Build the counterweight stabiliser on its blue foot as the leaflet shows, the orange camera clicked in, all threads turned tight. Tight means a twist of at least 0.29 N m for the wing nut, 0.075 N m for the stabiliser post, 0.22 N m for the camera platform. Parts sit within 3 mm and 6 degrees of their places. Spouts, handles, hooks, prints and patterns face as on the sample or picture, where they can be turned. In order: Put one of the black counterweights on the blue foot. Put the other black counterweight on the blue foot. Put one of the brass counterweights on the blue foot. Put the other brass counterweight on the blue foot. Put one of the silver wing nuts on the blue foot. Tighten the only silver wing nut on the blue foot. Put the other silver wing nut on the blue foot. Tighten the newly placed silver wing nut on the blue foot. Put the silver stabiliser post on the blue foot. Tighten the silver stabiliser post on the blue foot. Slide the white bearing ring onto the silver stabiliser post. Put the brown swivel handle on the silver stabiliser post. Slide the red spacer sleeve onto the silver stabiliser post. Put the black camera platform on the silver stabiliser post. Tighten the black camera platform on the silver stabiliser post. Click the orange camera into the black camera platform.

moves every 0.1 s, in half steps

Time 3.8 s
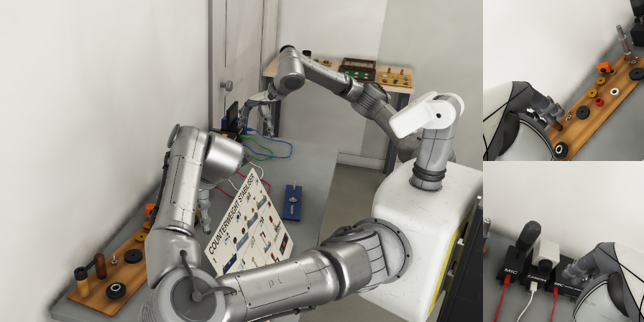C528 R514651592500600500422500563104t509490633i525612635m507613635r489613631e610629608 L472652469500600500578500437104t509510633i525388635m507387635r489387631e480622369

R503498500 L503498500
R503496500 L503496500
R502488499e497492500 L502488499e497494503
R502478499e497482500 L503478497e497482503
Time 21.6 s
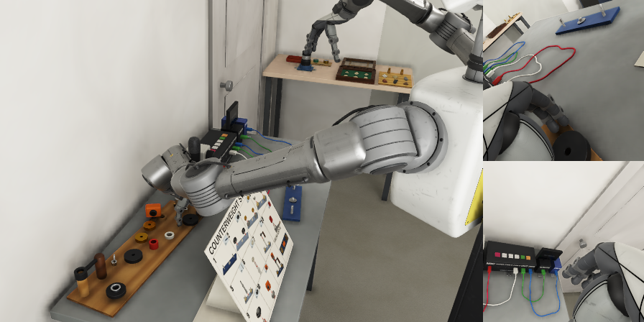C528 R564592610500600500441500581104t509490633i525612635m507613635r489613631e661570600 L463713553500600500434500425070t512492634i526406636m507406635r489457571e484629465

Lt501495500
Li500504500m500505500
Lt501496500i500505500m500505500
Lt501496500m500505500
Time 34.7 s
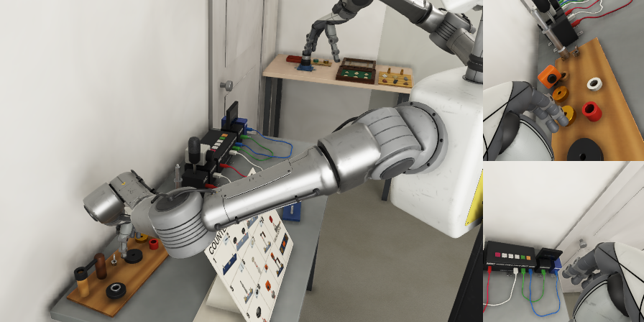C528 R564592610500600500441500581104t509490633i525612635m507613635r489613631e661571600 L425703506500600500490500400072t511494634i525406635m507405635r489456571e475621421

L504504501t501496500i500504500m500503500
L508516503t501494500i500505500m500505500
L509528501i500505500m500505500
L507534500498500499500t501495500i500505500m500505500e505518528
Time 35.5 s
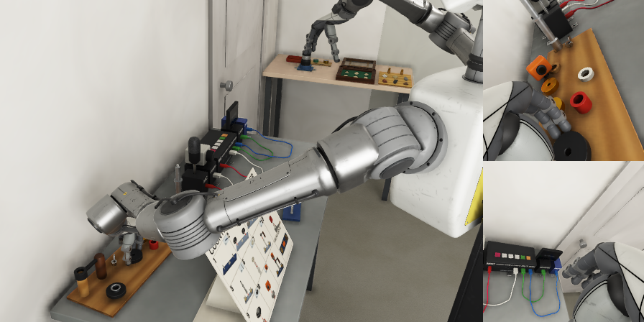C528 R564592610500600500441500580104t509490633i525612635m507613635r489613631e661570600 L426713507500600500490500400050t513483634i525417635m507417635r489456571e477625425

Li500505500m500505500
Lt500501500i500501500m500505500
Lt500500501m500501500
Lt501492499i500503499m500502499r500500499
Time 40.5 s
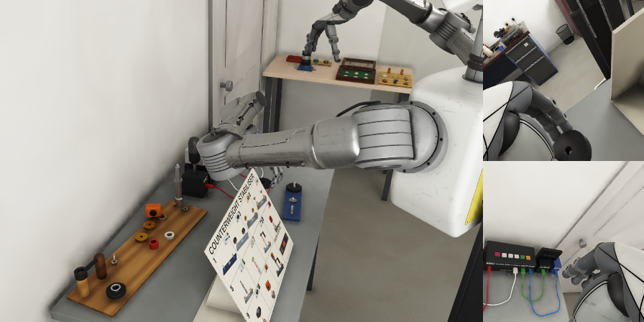C528 R564592610500600500441500581104t509490633i525612635m507613635r489613631e661570600 L523682562500600499406500535044t513480634i526420636m507421635r489453560e491620487

L588536524501538498500t503479496e569516572
L580544519501538498500
L575550512502538501500
L564554504502536501500
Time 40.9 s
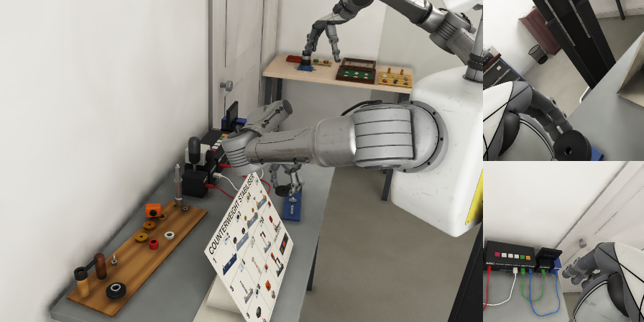C528 R564592610500600500441500581104t509490633i525612635m507613635r489613631e661570600 L540693566500600500420500559044t513480634i526420636m507421635r489453560e505624500

L553554499500532500500
L537544497500524500500
L525530496502516501500
L511514495502508501500
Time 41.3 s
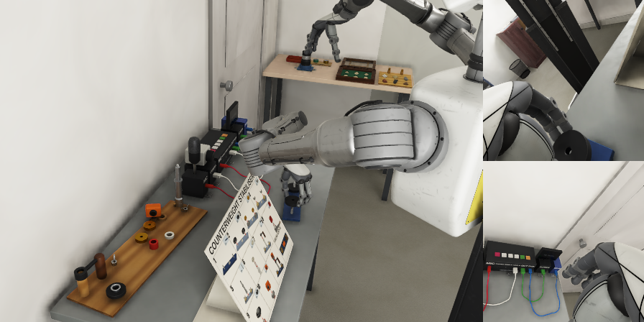C528 R564592610500600500441500581104t509490633i525612635m507613635r489613631e661570600 L547701566500600499430500571044t513480634i526420636m507421635r489453560e515628505

L504504495
hold
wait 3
L498496496
L496496495
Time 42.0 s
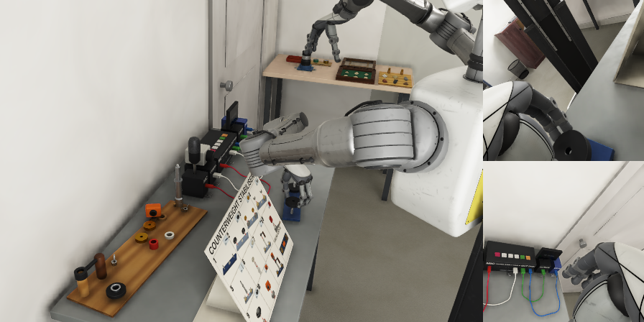C528 R564592610500600500441500581104t509490633i525612635m507613635r489613631e661570600 L547702566500600499430500572044t513480634i526420636m507421635r489453560e516628506

hold
hold
hold
L501498496
L502502494
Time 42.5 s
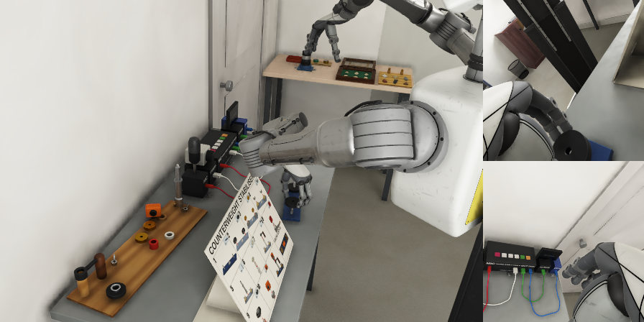C528 R564592610500600500441500580104t509490633i525612635m507613635r489613631e661570600 L547702566500600499430500572044t513480634i526420636m507421635r489453560e515628505

L501506491
L500508493
L499508494
L500508497
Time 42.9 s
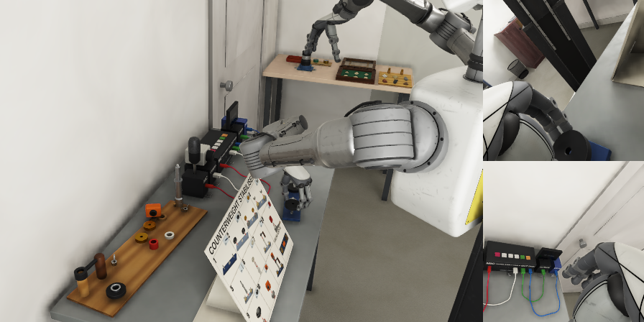C528 R564592610500600500441500581104t509490633i525612635m507613635r489613631e661570600 L547704565500600500430500572044t513481634i526420636m507421635r489453560e516629505

L501508496
L501508496
L501508496
L501508496
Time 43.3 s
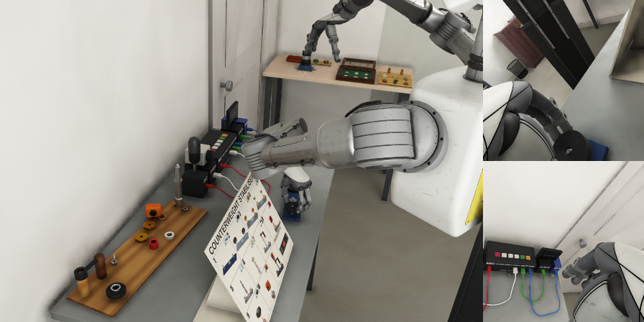C528 R564592610500600500441500581104t509490633i525612635m507613635r489613631e661570600 L547707565500600499430500572044t513481634i526420636m507421635r489453560e517630505

L501508496
L500508497
L500510497
L501510496
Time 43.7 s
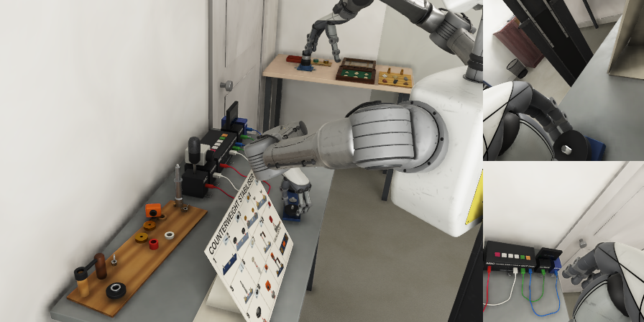C528 R564592610500600500441500581104t509490633i525612635m507613635r489613631e661570600 L547709565500600499430501572044t513481634i526420636m507421635r489453560e519631506

L501508496
L500508497502500501500
L500508497
L501506496
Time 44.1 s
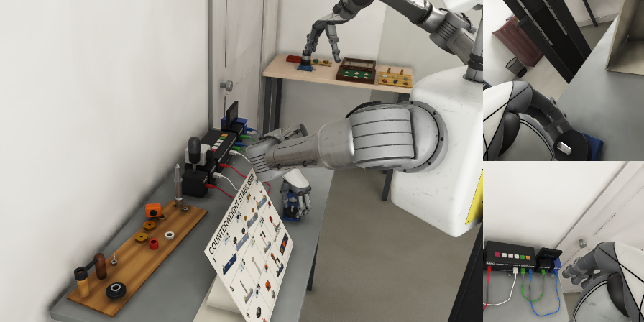C528 R564592610500600500441500581104t509490633i525612635m507613635r489613631e661570600 L547712565500600500430500572044t513481634i526420636m507421635r489453560e520632506

L501496496
hold
hold
hold
hold
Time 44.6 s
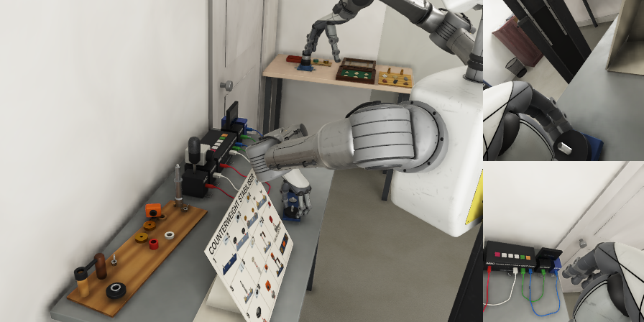C528 R564592610500600500441500581104t509490633i525612635m507613635r489613631e661570600 L547711565500600500430500572044t513481634i526420636m507421635r489453560e520632506

hold
hold
Le503486512
Le498468520
Le496456526
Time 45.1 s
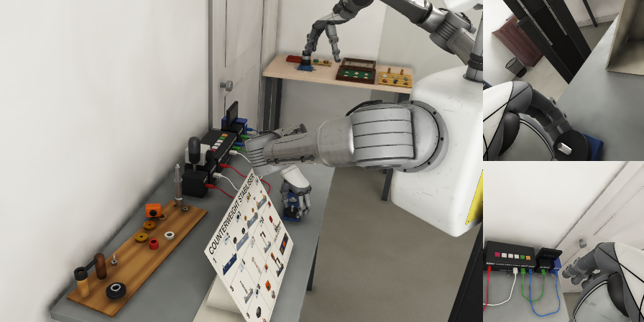C528 R564592610500600500441500581104t509490633i525612635m507613635r489613631e661570600 L547711565499600500430500572044t513481634i526420636m507421635r489453560e519629507

Le499452529
Le503452530
L498496496501500498500e506454529
Le510468524
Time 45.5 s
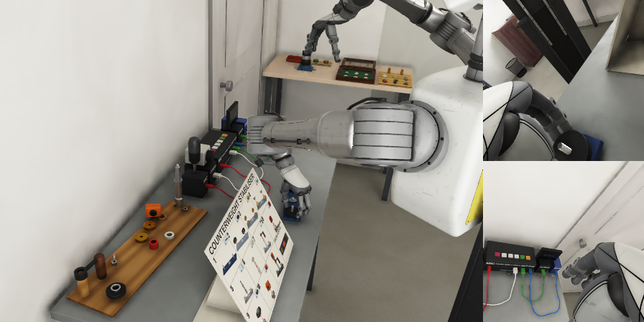C528 R564592610500600500441500581104t509490633i525612635m507613635r489613631e661570600 L547711565500600500430500572044t513481634i526420636m507421635r489453560e518619512

hold
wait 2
Lt502488498i498507499m500504499
Lt500499500i500501500m500501500
Lt500501500i500499500m500499500
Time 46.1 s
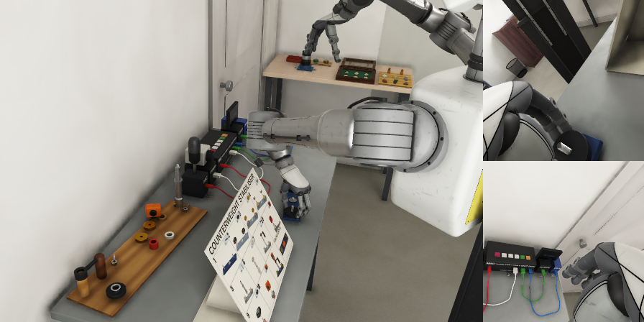C528 R564592610500600500441500580104t509490633i525612635m507613635r489613631e661570600 L547711565500600500430500572045t513481634i526420636m507420635r489453560e518617513

L500492497
L500478497t500500499i500499500m500499500
L501460496500498500500i500499500m500499500
L499430492500490500500t499504500i500495500m500495500r500501501
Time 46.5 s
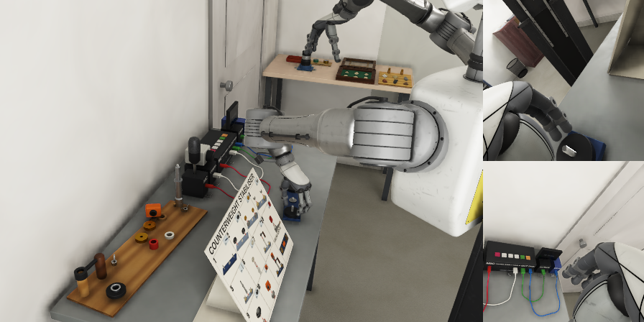C528 R564592610500600500441500581104t509490633i525612635m507613635r489613631e661570600 L547707565500600500430500571047t513482634i526418636m507419636r489453560e515614513

L495406489500478500500t499507501i500492500m500491500r500502505e438440480
L492400487500468500500t499507501i500492500m500491500r500503507e433434474
L491404486500462500500t499504500r500502507e434438465
L489408485500460497500r500501506e439442461
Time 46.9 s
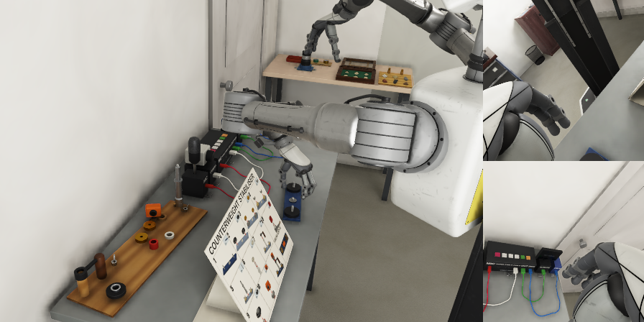C528 R564592610500600500441500580104t509490633i525612635m507613635r489613631e661570600 L546688563499600500417499556064t512489634i526409636m507410636r489456567e501601507

L486410485500460497500
L483414483498460499500
L480418483498460499500r500500501
L477422484501462498500e457444454
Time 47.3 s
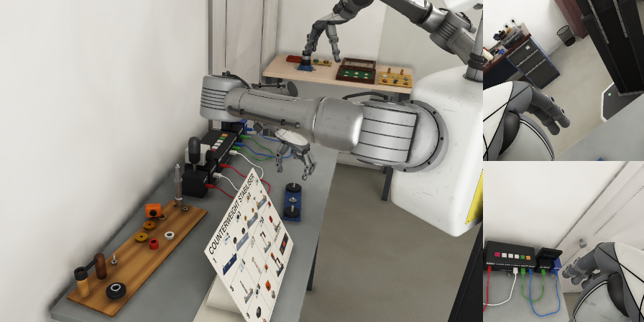C528 R564592610500600500441500581104t509490633i525612635m507613635r489613631e661570600 L542671561499600500405499530064t512490634i526409636m507409636r489456571e489588497

L475424484501462498500
L473426483498460499500
L470428483498460499500
L467432484501462498500e471450447
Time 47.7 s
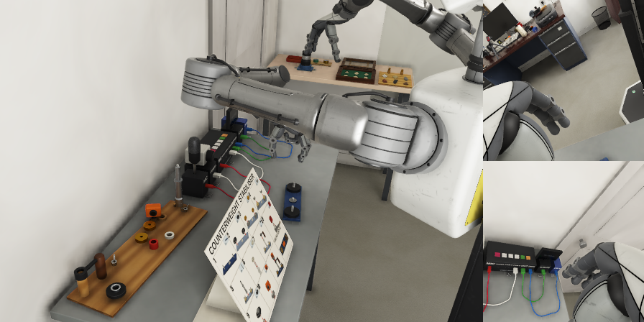C528 R564592610500600500441500581104t509490633i525612635m507613635r489613631e661571600 L537655558499600500400499501065t512490634i526409636m507409636r489456571e480576485

L466436483501462498500e476448448
L463438483500462500500
L460442484500462500500
L458446482500462500500
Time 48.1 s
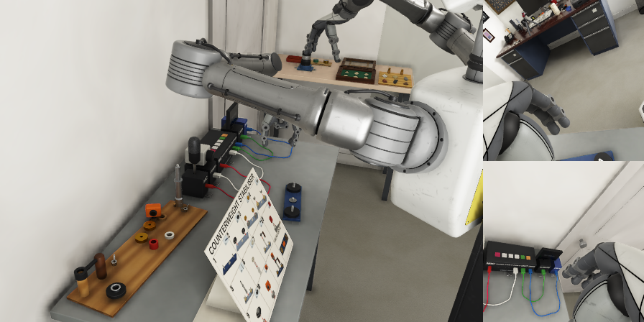C528 R564592610500600500441500580104t509490633i525612635m507613635r489613631e661571600 L529642555500600500403500474065t512490634i526409636m507409636r489456571e476565473

L457448484500460500500
L455452484500460500500
L453454483500462500500e495460452
L451458482500462500500e496462450
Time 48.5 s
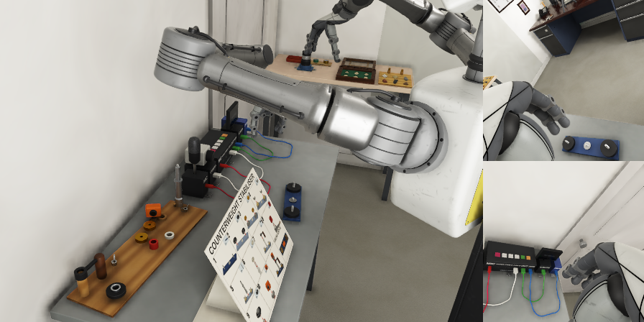C528 R564592610500600500441500580104t509490633i525612635m507613635r489613631e661571600 L520634552500600500413500450065t512490634i526409636m507409636r489456571e473556461

L450462484500462500500e498466452
L447466484500462500500e500472456
L446468486500462500500
L445472485500462500500
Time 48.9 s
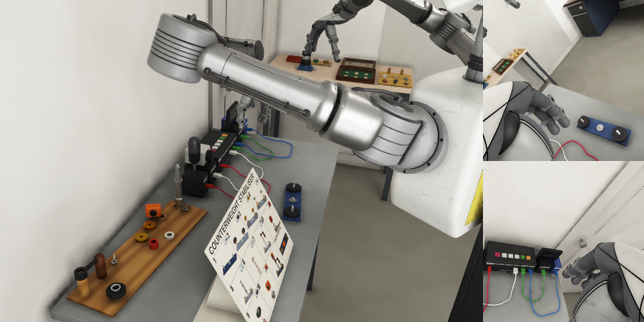C528 R564592610500600500441500581104t509490633i525612635m507613635r489613631e661571600 L508625549500600500433500426065t512490634i526409636m507409636r489456571e473549449

L449478485500464500500
L468486489500476500500
hold
hold
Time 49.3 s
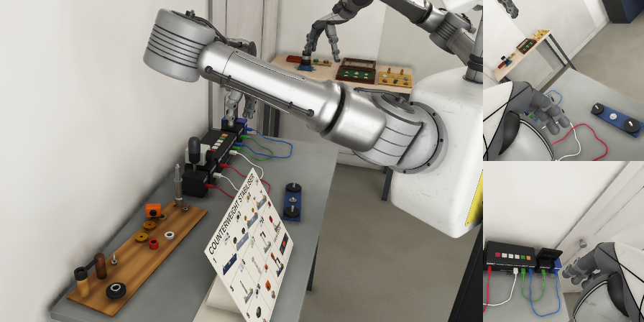C528 R564592610500600500441500581104t509490633i525612635m507613635r489613631e661571600 L500622547501600500447500415065t512490634i526409636m507409636r489456571e473546443

hold
hold
hold
L504498498
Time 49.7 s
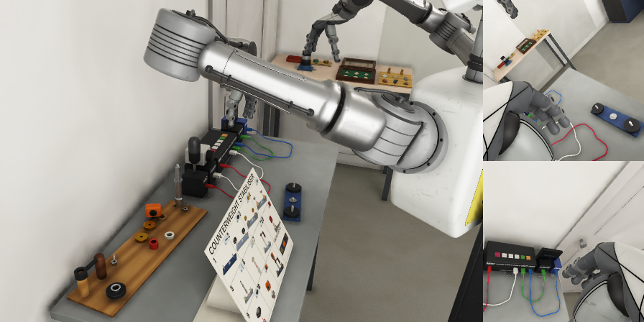C528 R564592610500600500441500581104t509490633i525612635m507613635r489613631e661571600 L501622547500600500447500415065t512490634i526409636m507409636r489456571e473546444

hold
hold
hold
L477494494502484501500
L452488488502468501500e504484478
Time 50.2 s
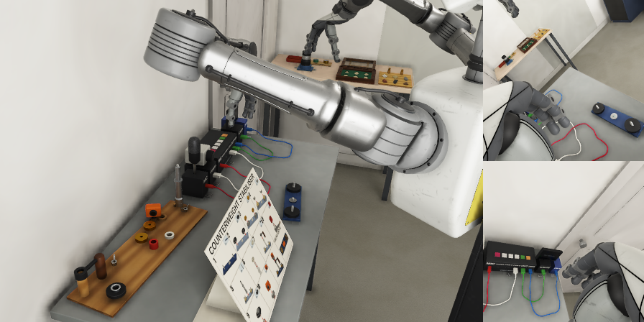C528 R564592610500600500441500581104t509490633i525612635m507613635r489613631e661571600 L499622547500600500450500413065t512490634i526409636m507409636r489456571e473546443

L438488483500462500500
L438492483500460500500
L439498486500460500500
L438502487502462501500
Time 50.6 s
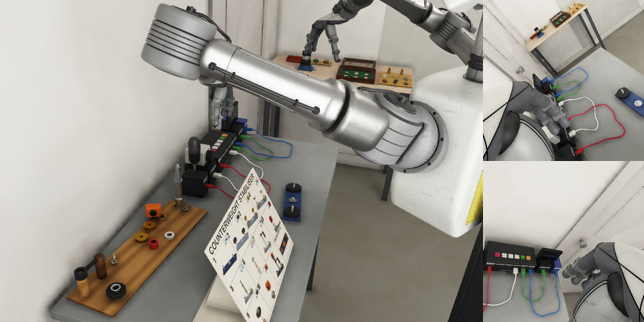C528 R564592610500600500441500581104t509490633i525612635m507613635r489613631e661570600 L486621544501600500477500403065t512490634i526409636m507409636r489456571e474543436

L437506489500462503500
L438512487499460502500e499504494
L438516487500460500500e498506496
L439520488502462501500
